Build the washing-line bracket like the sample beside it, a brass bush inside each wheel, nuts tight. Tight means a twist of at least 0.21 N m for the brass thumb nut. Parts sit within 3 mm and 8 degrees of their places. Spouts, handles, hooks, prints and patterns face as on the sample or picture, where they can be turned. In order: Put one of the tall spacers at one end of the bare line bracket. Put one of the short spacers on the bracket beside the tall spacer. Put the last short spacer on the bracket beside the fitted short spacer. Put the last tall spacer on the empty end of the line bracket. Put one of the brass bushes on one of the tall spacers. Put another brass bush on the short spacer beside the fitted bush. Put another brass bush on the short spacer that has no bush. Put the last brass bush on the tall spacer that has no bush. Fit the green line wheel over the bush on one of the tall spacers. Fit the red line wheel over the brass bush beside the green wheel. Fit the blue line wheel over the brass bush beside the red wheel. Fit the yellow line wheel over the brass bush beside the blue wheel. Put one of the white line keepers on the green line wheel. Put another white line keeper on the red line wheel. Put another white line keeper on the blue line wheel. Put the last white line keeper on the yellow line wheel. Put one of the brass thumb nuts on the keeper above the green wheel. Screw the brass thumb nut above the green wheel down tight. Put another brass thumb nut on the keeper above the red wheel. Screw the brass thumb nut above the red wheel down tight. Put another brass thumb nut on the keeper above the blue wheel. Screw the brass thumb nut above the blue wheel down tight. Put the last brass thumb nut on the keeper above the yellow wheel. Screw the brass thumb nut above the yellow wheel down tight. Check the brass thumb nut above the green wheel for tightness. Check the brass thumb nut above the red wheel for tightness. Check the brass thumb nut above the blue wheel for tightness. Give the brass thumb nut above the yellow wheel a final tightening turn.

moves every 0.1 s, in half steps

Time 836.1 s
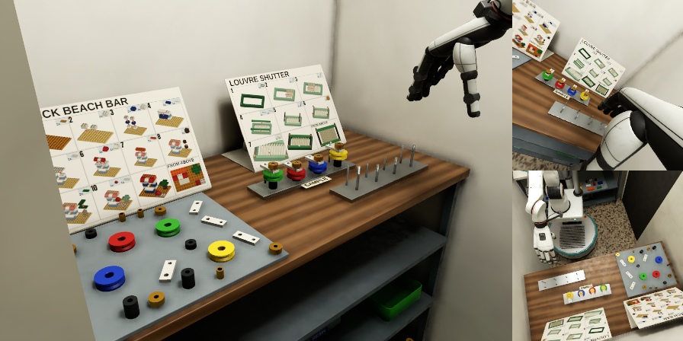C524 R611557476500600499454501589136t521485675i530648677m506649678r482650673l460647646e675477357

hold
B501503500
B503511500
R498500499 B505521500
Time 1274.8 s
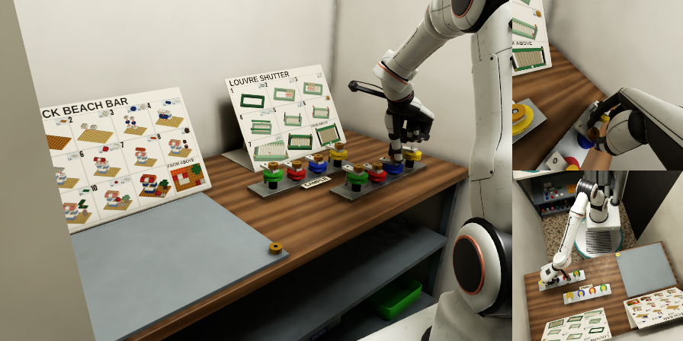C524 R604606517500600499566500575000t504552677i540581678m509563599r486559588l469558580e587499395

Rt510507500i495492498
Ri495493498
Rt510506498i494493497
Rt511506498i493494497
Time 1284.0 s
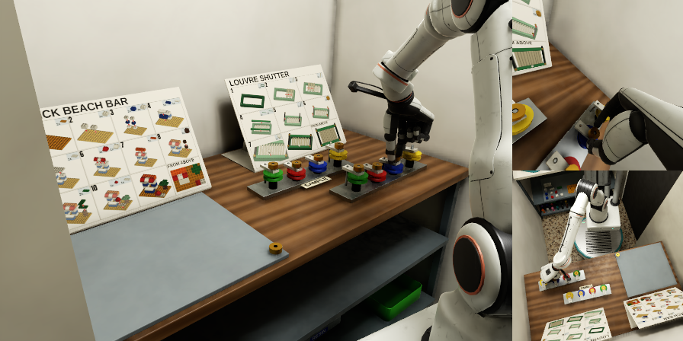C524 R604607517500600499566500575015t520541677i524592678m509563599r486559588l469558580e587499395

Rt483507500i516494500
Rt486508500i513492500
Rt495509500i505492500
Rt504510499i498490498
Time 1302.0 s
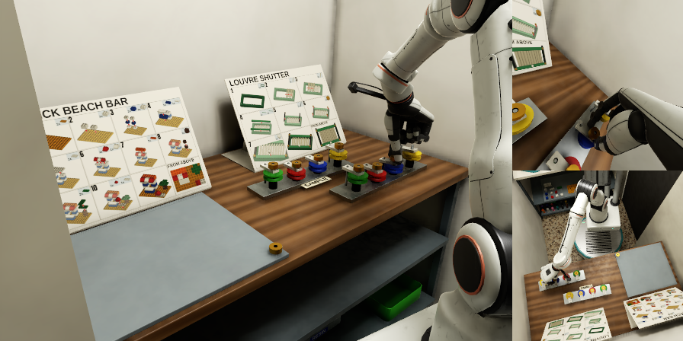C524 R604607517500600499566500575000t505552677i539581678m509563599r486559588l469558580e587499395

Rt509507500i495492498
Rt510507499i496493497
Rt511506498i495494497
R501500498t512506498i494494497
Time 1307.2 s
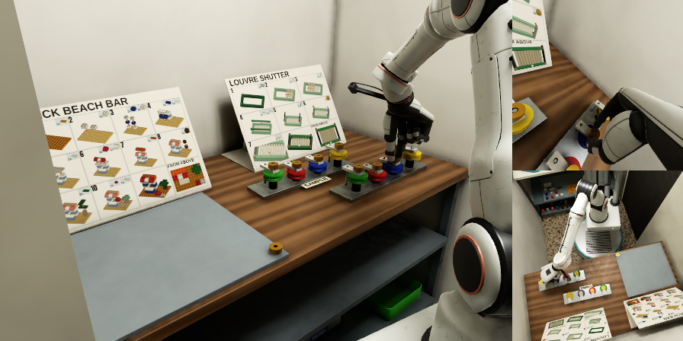C524 R604607517500600499566500575014t522542676i523592677m509563599r486559588l469558580e587499395

Rt486503500i513497500
Rt483508500i516493500
R501498498t487509500i511491500
Rt496509500i503491500
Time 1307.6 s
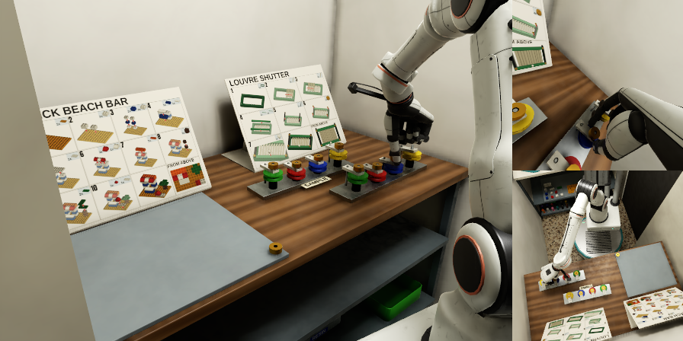C524 R604607517500600499566500575005t504548677i540586678m509563599r486559588l469558580e587499395

Rt505510499i496490498
Rt509511499i494489497
Rt510507500i495492498
Ri496493498
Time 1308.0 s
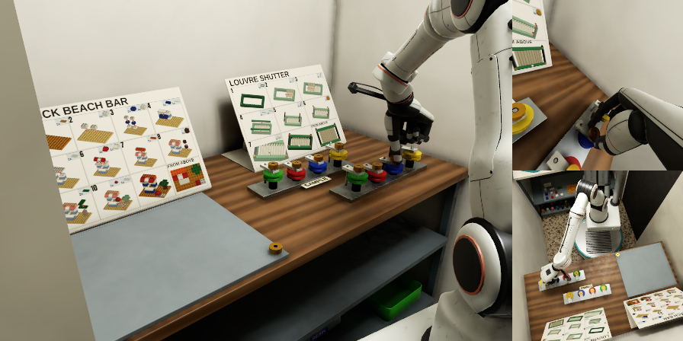C524 R604607517500600499566500575000t506552677i537581678m509563599r486559588l469558580e587499395

Rt511506499i495493497
Rt512506498i494494497
Rt513506498i492494497
Rt514507497i493493496
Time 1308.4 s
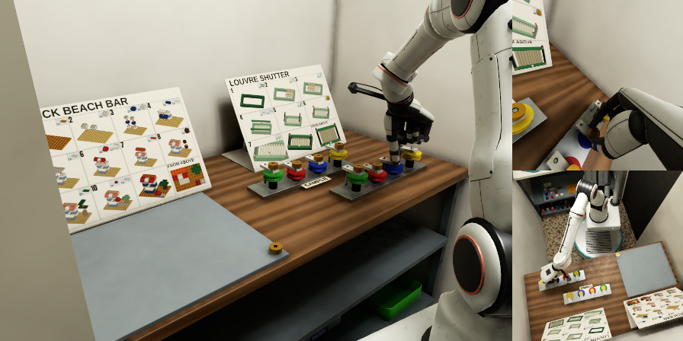C524 R604607517500600499566500575005t511548677i531586679m509563599r486559588l469558580e587499395

Rt513509497i493492496
Rt512510497i494490497
Rt510511497
Rt505499500i497500500
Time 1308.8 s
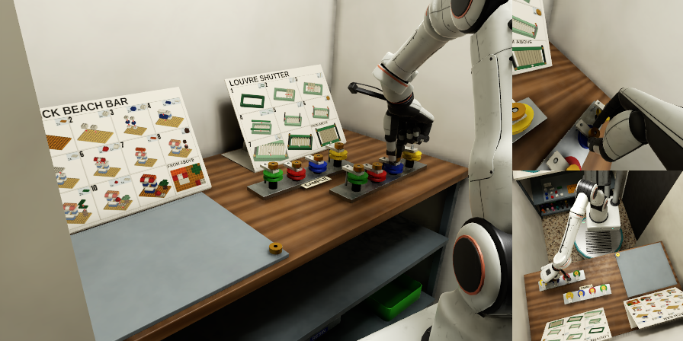C524 R604607517500600499566500575009t521545677i523588678m509563599r486559588l469558580e587499395

Rt502496500i499503500
Ri500504499
Rt495498499i504503499
Rt489501500i511500500
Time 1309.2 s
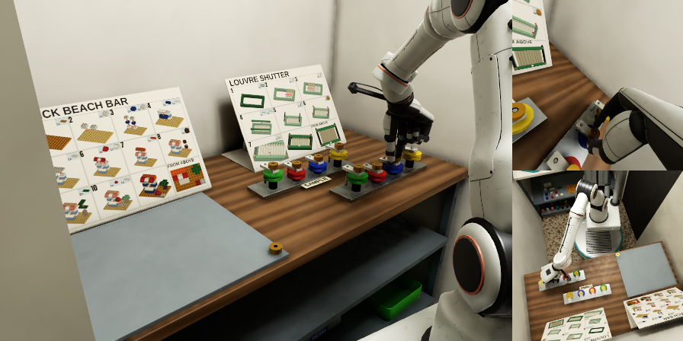C524 R604608517500600499566500575015t519542677i525592678m509563599r486559588l469558580e587499395

Rt483506500i515495501
Rt485508500i514492500
Rt493509499i507491499
Rt502510499i499490498
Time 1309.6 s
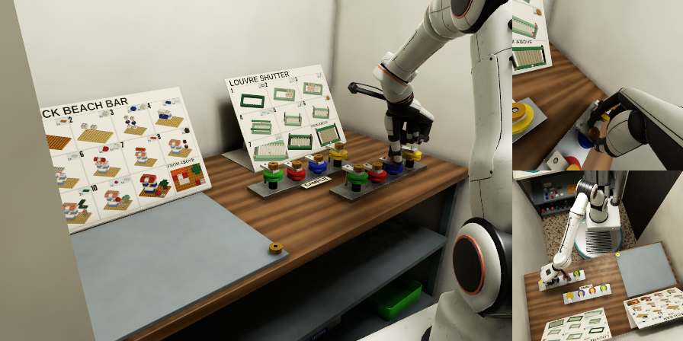C524 R604607517500600499566500575001t503551676i541583678m509563599r486559588l469558580e587499395

Rt508511499i494489498
Rt510508500
Rt510507500i495493498
Rt510506499i495493497
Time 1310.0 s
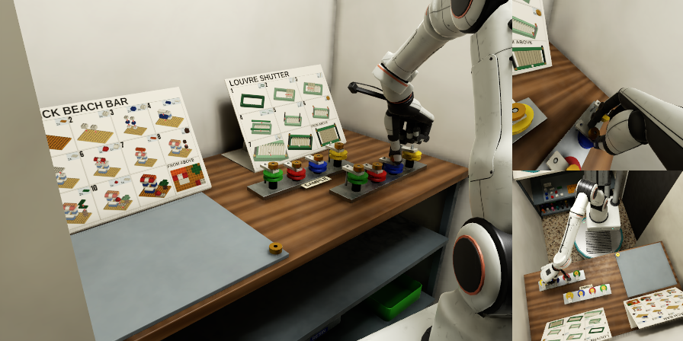C524 R604607517500600500566500575000t506552677i537582678m509563599r486559588l469558580e587499395

Rt511506499i494494497
Rt513506498i494494497
Rt514507497i493493496
Rt514508497i493492496
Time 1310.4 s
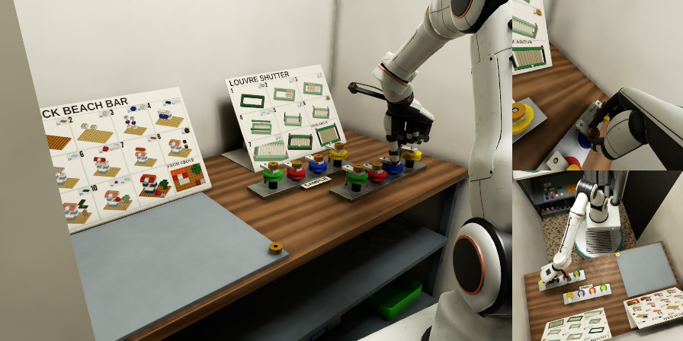C524 R604608517500600499566500575006t513547677i530587678m509563599r486559588l469558580e587499395

Rt512510497i493491497
Rt511511497i495490497
Rt505500500i496500500
Rt503498500i499502500
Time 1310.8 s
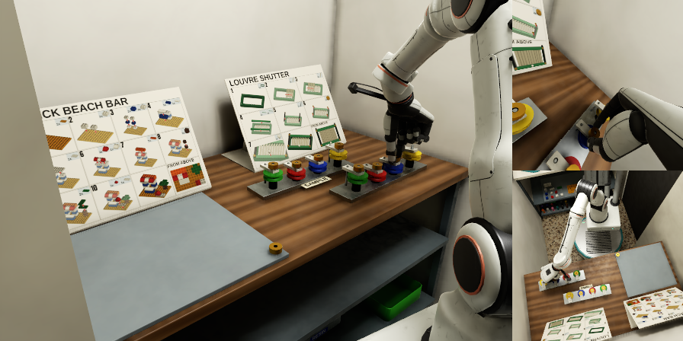C524 R604608517500600499566500575010t521545677i522589678m509563599r486559588l469558580e587499395

Rt501496500i499504500
Rt498497499i502503499
Rt491499500i508501500
Rt485504500i514497500
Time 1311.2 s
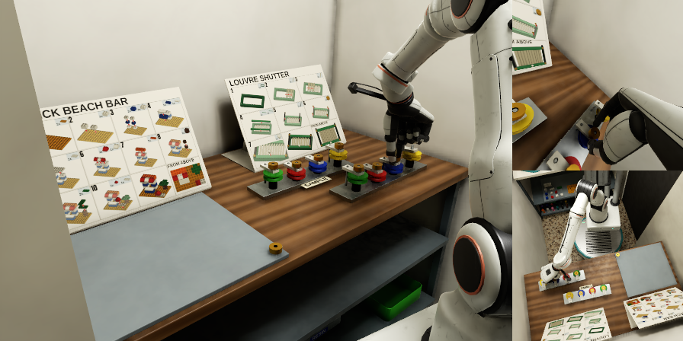C524 R604608517500600499566500575015t516542677i528592678m509563599r486559588l469558580e587499395

Rt484508500i516493500
Rt490509499i510492499
R501500498t499509499i502491499
Rt506511499i495489498
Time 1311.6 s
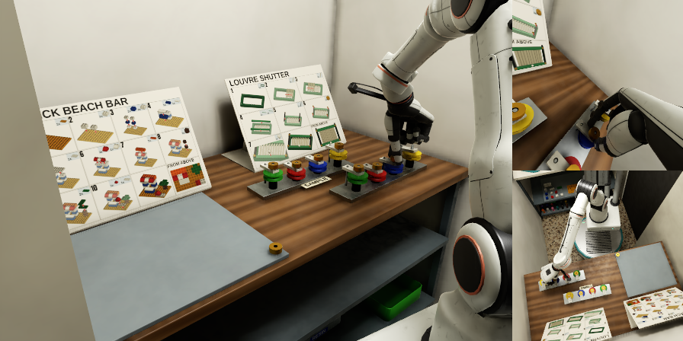C524 R604608517500600499566500575000t504552676i540582677m509563599r486559588l469558580e587499395

Rt509511499i494489498
Rt509507500i495493498
Rt510506499
Rt511506499i495494497
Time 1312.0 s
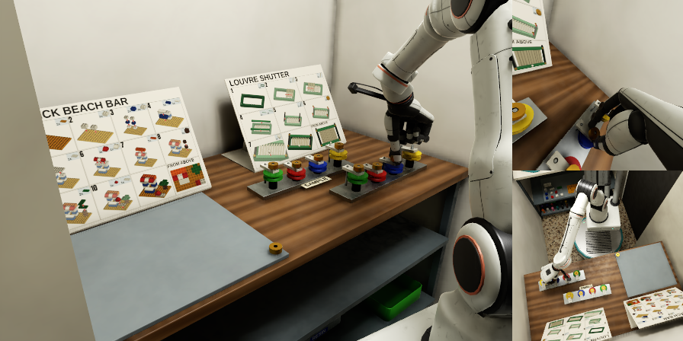C524 R604608517500600499566500575000t506551677i536582678m509563599r486559588l469558580e587499395

Rt512506498i494494497
Rt513507498i493494497
Rt514508498i493493497
Rt513509497i493491497
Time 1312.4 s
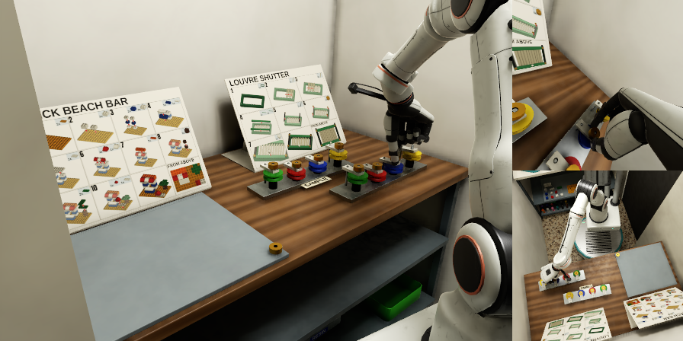C524 R604608517500600499566500575007t514547677i529587678m509563599r486559588l469558580e587499395

Rt512511497i494490497
Rt510512497
Rt504499499i497501499
Rt502496499i499504499
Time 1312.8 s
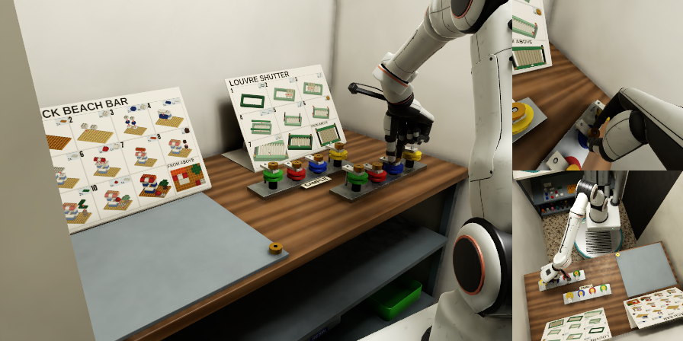C524 R604608517500600499566500575011t521544677i522589678m509563599r486559588l469558580e587499395

Ri500504499
Rt495498500i506502500
Rt487502500i512499500
Rt483507500i516494500
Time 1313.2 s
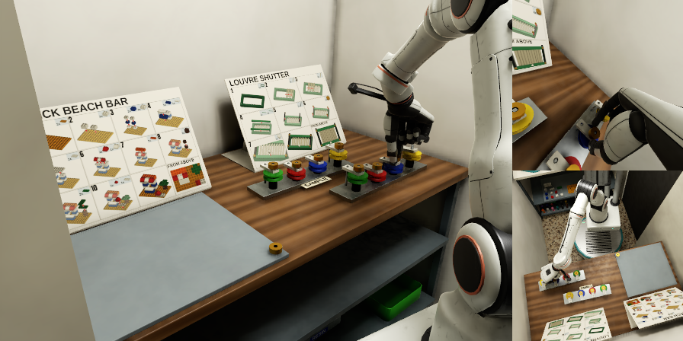C524 R604608517500600499566500575013t513543677i532591678m509563599r486559588l469558580e587499396

Rt486508500i513492500
Rt495509500i505492500
Rt504510500i498490499
Rt509512499i494488497
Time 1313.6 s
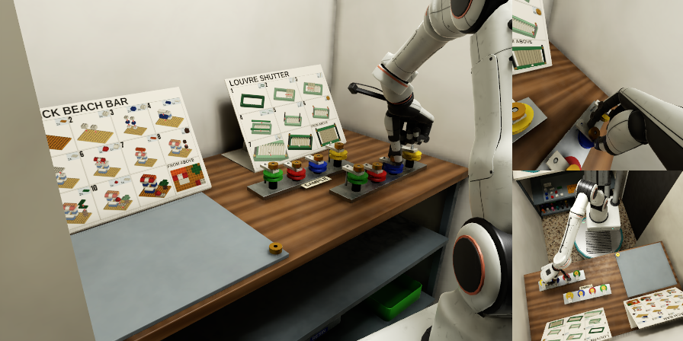C524 R604608517500600499566500575000t505552677i539581678m509563599r486559588l469558580e587499396

Rt510508500i495492498
Rt510507499i495493498
Ri494493497
Rt511506498i494494497
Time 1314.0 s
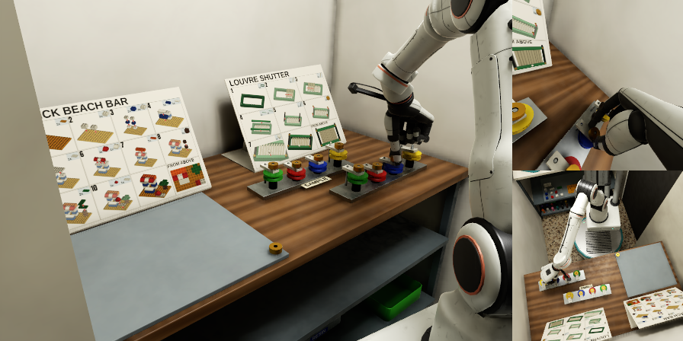C524 R604608517500600500566500575001t507551677i535583678m509563599r486559588l469558580e587499395

Rt513506498i493494497
Rt514507497i493493496
Rt514509497i493492496
Rt512510497i494491497
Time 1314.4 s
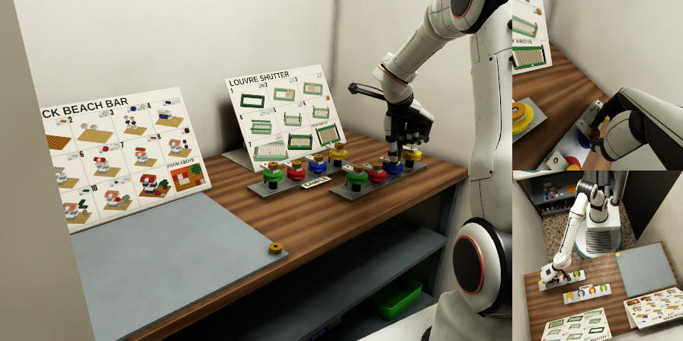C524 R604608517500600499566500575008t516546677i527587678m509563599r486559588l469558580e587499396

Rt511511497i496490497
Rt505500500i497500500
Rt502497500i498503500
Rt501496500i499504500
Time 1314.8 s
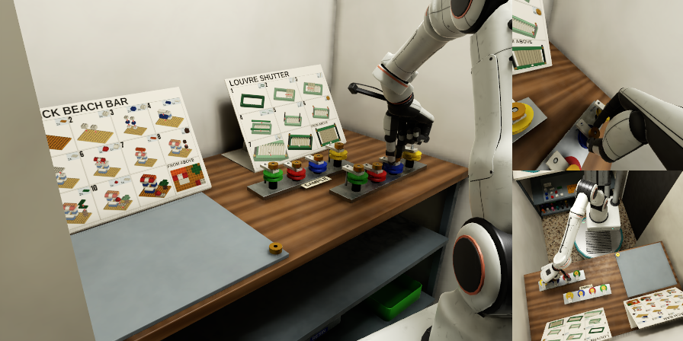C524 R604608517500600499566500575012t522543677i522590678m509563599r486559588l469558580e587499395

Rt497497499i503503499
Rt490500500i510500500
Rt484505500i515496500
Rt484509500i515492500
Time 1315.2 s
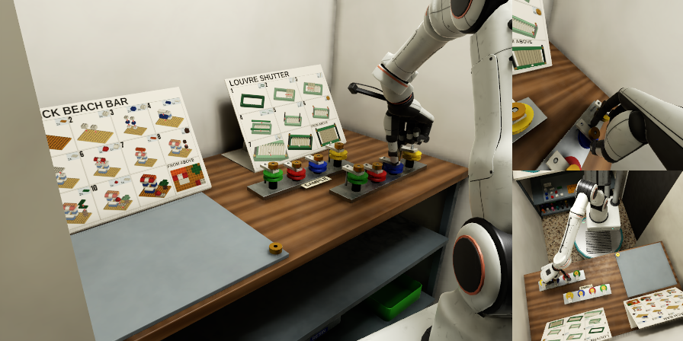C524 R604608517500600499566500575011t509544677i535589678m509563599r486559588l469558580e587499395

Rt491509499i508492499
Rt500510499i500491499
Rt508511499i495489498
Rt509511499i494489498
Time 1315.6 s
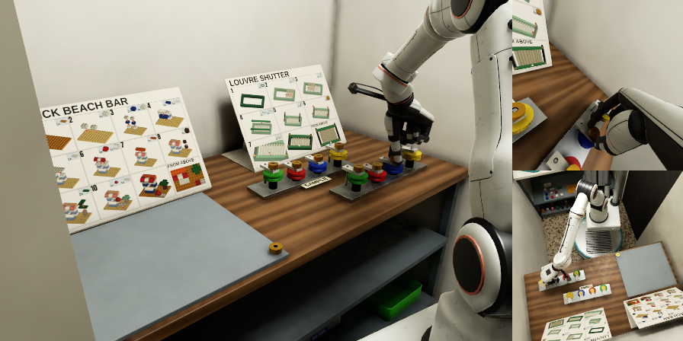C524 R604608517500600499566500575000t505552677i539581678m509563599r486559588l469558580e587499395

Rt510507500i495493498
Rt510506499i495493497
Rt511506499i494494497
Rt513506498i494494497
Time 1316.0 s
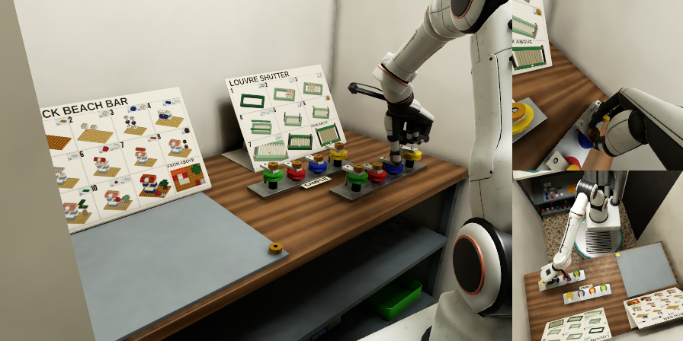C524 R604608517500600500566500575002t507550677i534583678m509563599r486559588l469558580e587499395

Rt514507498i493493497
Rt514508497i493492496
Rt513510497i493491497
Rt512511497i495490497
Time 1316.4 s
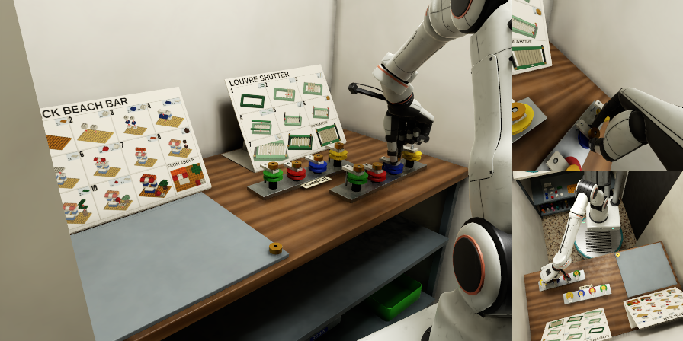C524 R604608517500600499566500575009t518545677i525588678m509563599r486559588l469558580e587499395

hold
Rt503499499i498502499
Rt501496499i499504499
Rt499496499i501504499
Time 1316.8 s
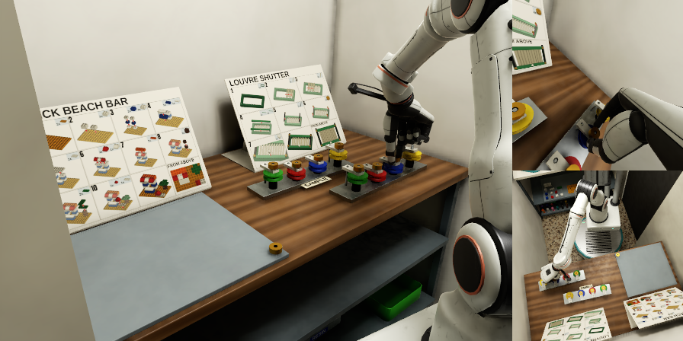C524 R604608517500600499566500575013t522543676i522591678m509563599r486559588l469558580e587499395

Rt493498500i507502500
Rt486503500i513498500
Rt483508500i515493500
Rt488509500i511491500
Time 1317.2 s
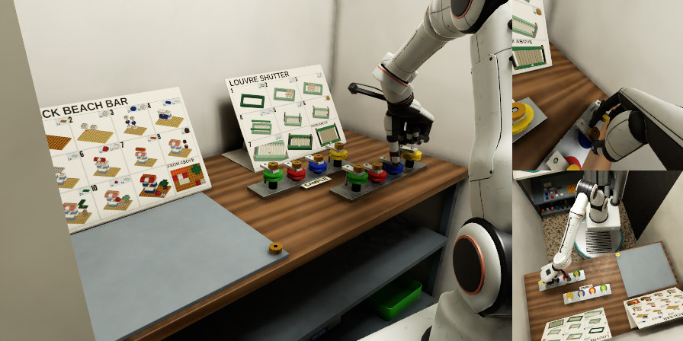C524 R604608517500600499566500575008t506546677i538588678m509563599r486559588l469558580e587499396

Rt497509500i503491500
Rt505510499i497490498
Rt509511499i494489497
Rt510507500i495492498
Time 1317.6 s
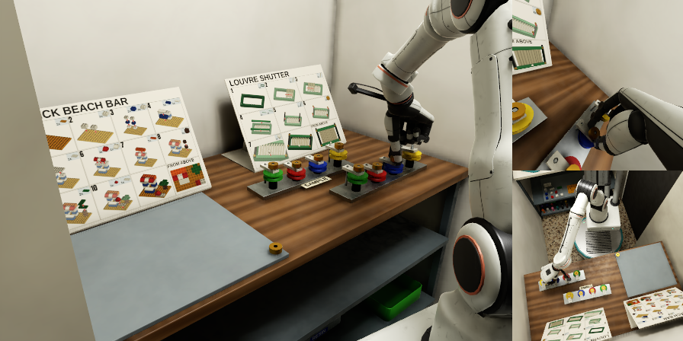C524 R604608517500600499566500575000t505552677i538581678m509563599r486559588l469558580e587499396

Rt510507499i495493498
Rt511506499i495493498
Rt512506498i494494497
Rt513507498i493494497
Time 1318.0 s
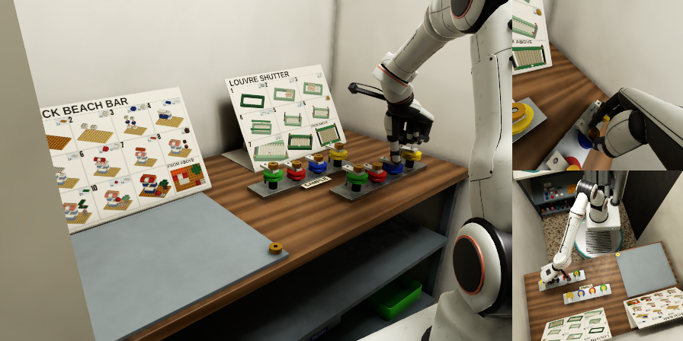C524 R604608517500600500566500575004t509549677i534584679m509563599r486559588l469558580e587499395

Rt514508497i493493496
Rt513509497i493492496
Rt512511497i494490497
Rt510512497
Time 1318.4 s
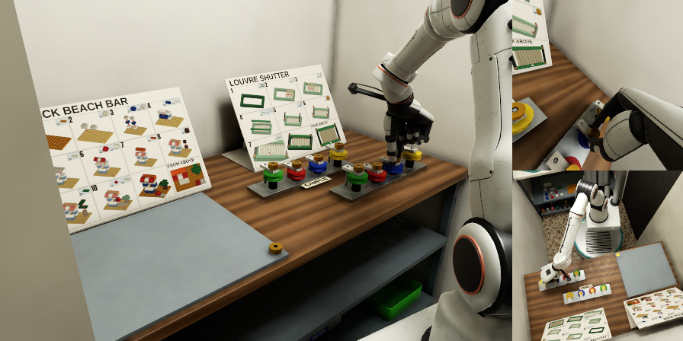C524 R604608517500600499566500575009t519545677i524588678m509563599r486559588l469558580e587499396

Rt504500500i497501500
Rt502497499i499503499
Rt501496499i500504499
Rt496497500i504503500
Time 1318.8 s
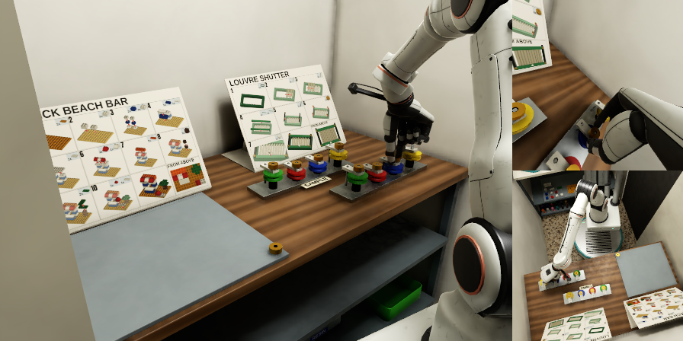C524 R604608517500600499566500575014t522542676i523591678m509563599r486559588l469558580e587499395

Rt489501500i511500500
Rt483506500i515495500
Rt485509500i514492500
Rt493509500i507491500
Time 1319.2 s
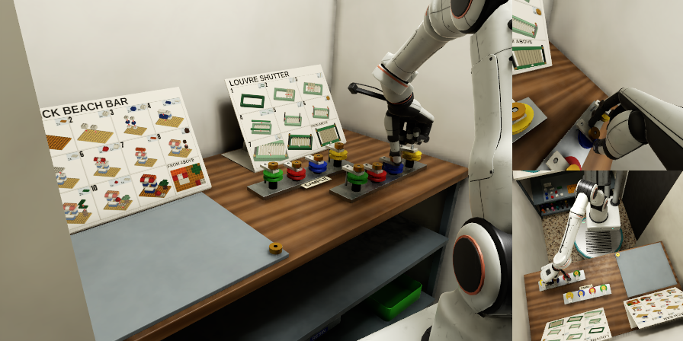C524 R604608517500600499566500575005t504548677i540586678m509563599r486559588l469558580e587499396

Rt502510499i499490498
Rt508511499i494489497
Rt510508500i494492498
hold
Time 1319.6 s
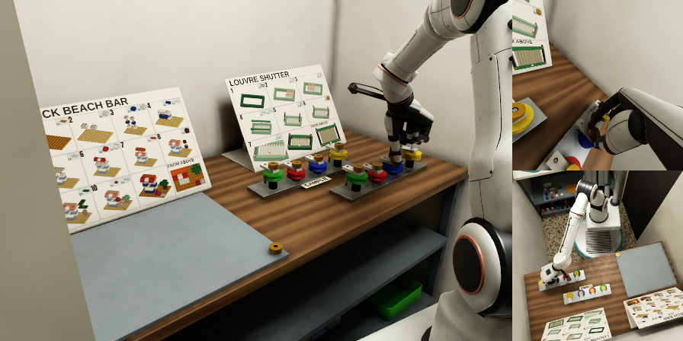C524 R604608517500600499566500575000t506552677i537581678m509563599r486559588l469558580e587499396

Rt510506499i495493498
R501500498t511506498i494494497
Rt513506498i494494497
Rt514507497i493493496
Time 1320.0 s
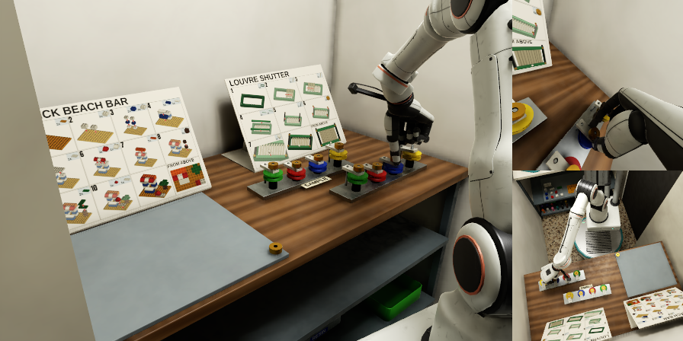C524 R604608517500600500566500575005t510548677i532585678m509563599r486559588l469558580e587499396

Rt514509497i493492497
Rt513510497i494491497
R499498497t511512497i495490497
Rt505500500i496501500
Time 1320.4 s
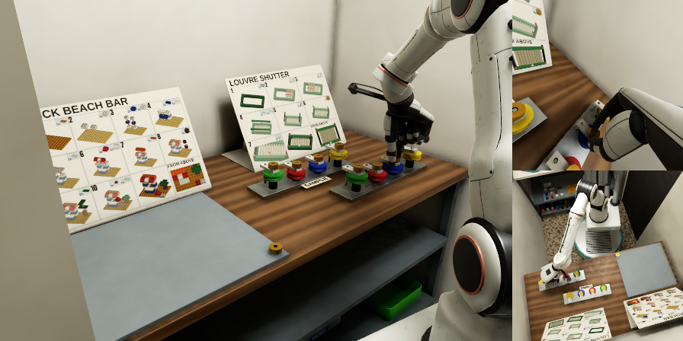C524 R604608517500600500566500575009t520545677i523588678m509563599r486559588l469558580e587499396

Rt503498499i498503499
Rt502496499i500504499
Rt498497500i502503500
Rt491499500i508501500
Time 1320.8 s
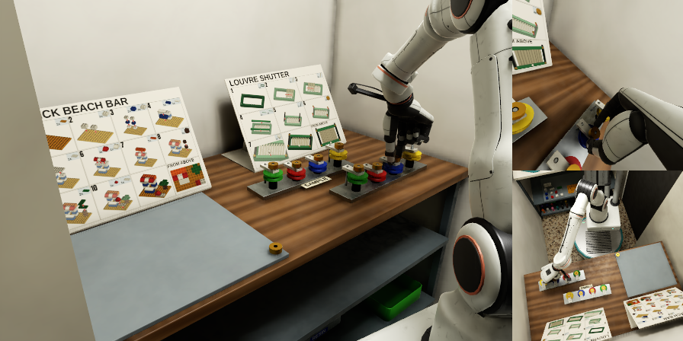C524 R604608517500600499566500575015t521541677i524592678m509563599r486559588l469558580e587499396

Rt485504500i514496500
R501498498t484508500i516492500
Rt490509500i510492500
Rt499510499i502491499
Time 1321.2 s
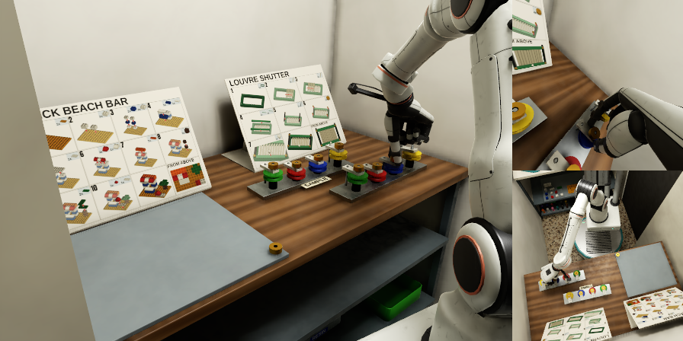C524 R604608517500600499566500575003t503549677i541584678m509563599r486559588l469558580e587499396

Rt506511499i495490498
Rt508511499i493488497
Rt509507500i494491498
Rt509507499
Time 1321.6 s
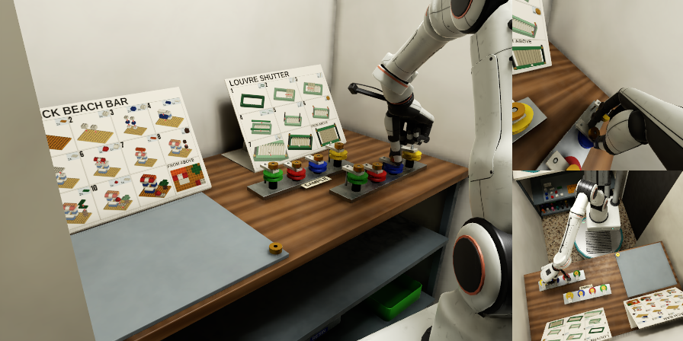C524 R604608517500600499566500575000t506552677i537582679m509563599r486559588l469558580e587499396

Rt510506499i495493497
Rt512506498i494493496
Rt513506498i493493496
Rt514507497i493493496
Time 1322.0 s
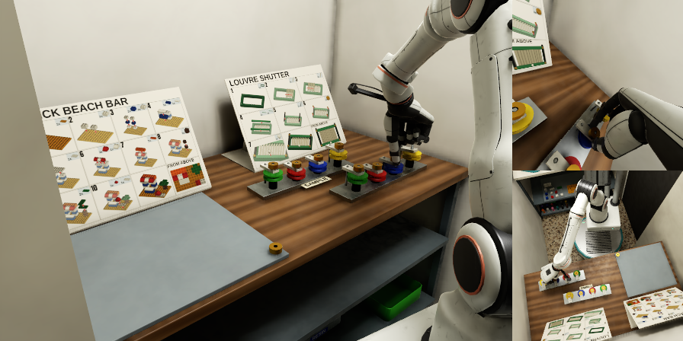C524 R604608517500600499566500575005t511548677i531586678m509563599r486559588l469558580e587499396

Rt514509497i493491497
Rt512510497i494490497
Rt510512497
Rt504499500i498501500
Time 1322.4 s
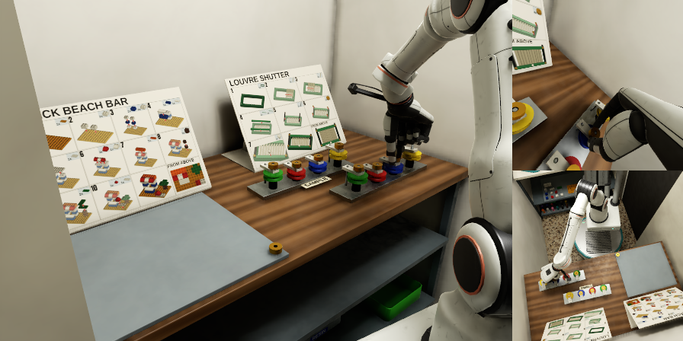C524 R604608517500600499566500575009t521545677i522588678m509563599r486559588l469558580e587499396

Rt502496500i499504500
Rt500496500i500504500
Rt495498499i506502499
Rt487502500i512499500
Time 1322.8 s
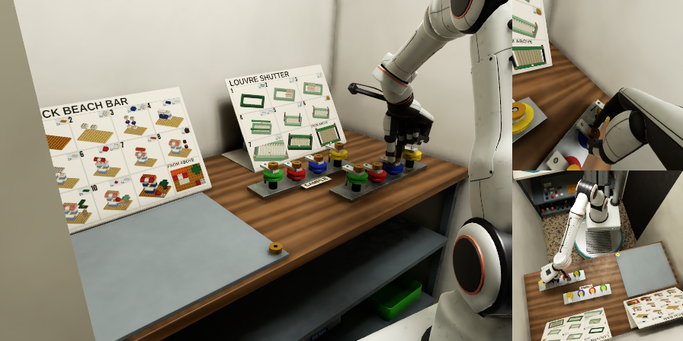C524 R604608517500600499566500575014t519542677i526592678m509563599r486559588l469558580e587499396

Rt483506500i515494500
Rt486508500i513492500
Rt495509499i505491499
Rt504511499i498490498
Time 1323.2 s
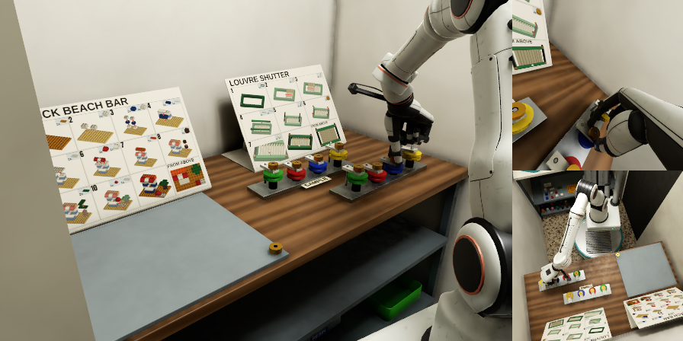C524 R604608517500600499566500575001t503551676i540584678m509563599r486559588l469558580e587499396

Rt509512499i494488497
Rt510508500i495492498
Rt510507499
Rt510506499i495494498
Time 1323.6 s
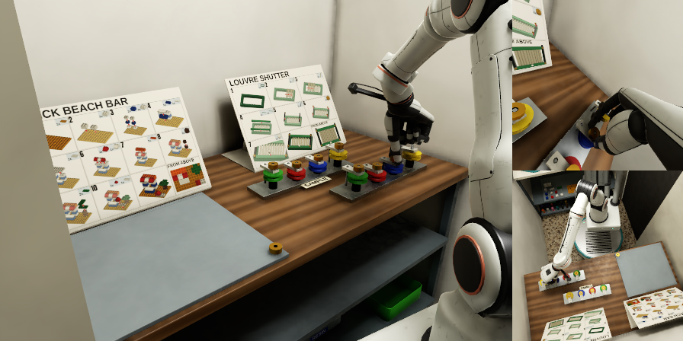C524 R604608517500600500566500575000t506552677i537581678m509563599r486559588l469558580e587499395

Rt512506498i494494497
Rt513506498i493494497
Rt514507498i492494497
Rt514508498i493492497
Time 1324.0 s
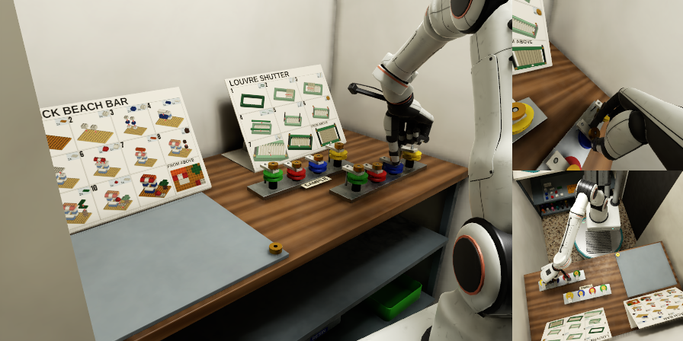C524 R604608517500600500566500575006t512547677i529586678m509563599r486559588l469558580e587499396

Rt514510497i494491497
Ri496490497
Rt506499500i496501500
Rt504497500i498504500
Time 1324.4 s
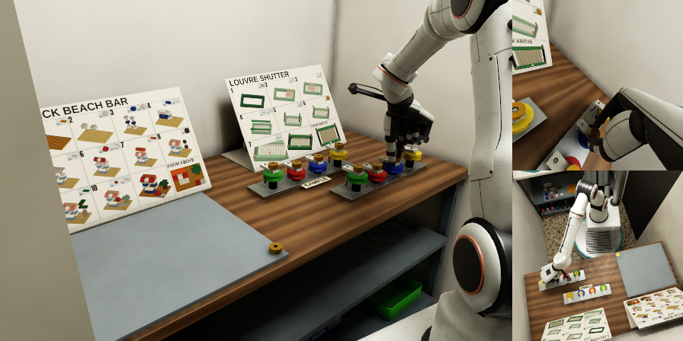C524 R604608517500600499566500576010t521545677i523589679m509563599r486559588l469558580e587499396

Rt503496499i499505499
Rt498497499i503503499
Rt490500500i510500500
Rt484505500i515496500
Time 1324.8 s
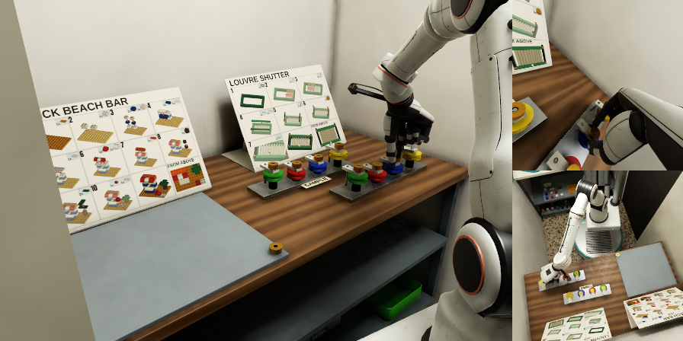C524 R604608517500600499566500575014t515542677i530591678m509563599r486559588l469558580e587499396

Rt484508500i515492500
Rt491509500i508492500
Rt500510500i500491499
Rt507511499i494489497
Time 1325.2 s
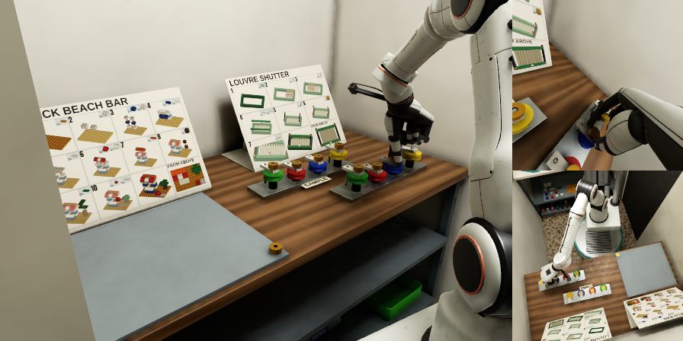C524 R604608517500600499566500575000t504552677i540584678m509563599r486559588l469558580e587499396

Rt509511499i493487497
Rt510506499i495491497
Ri496492497
Rt511505499i495493497
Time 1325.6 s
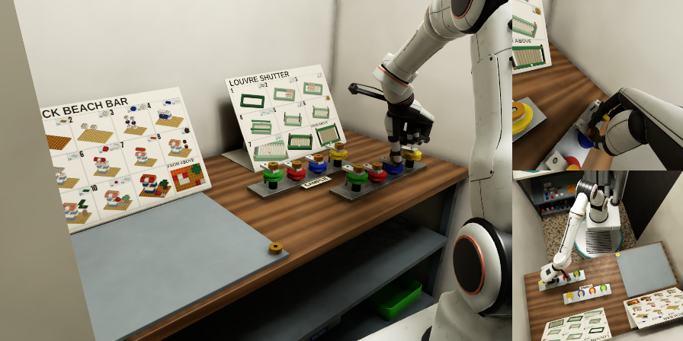C524 R605608517500600500566500575000t507552677i536582678m509563599r486559588l469558580e587499396

Rt512505499i494493497
Rt514505498i493493497
Rt515506498i493493497
R499498497t515508497i493492496
